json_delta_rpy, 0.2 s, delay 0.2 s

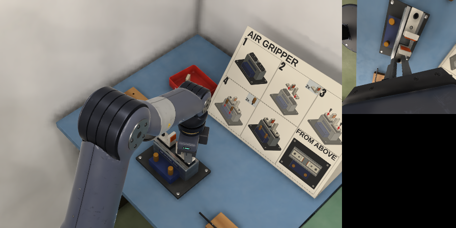R 522 18 902, 0 -1 -100, 93 38 -1, 16. Base. Camera -84 -328 1915, 53 35 -77, 56 -83 1

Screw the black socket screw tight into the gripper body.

{"arm": {"position": {"x": 0.2, "y": 0.2, "z": -0.3}, "rotation": {"roll": 0.0, "pitch": 0.0, "yaw": 23.9}}}
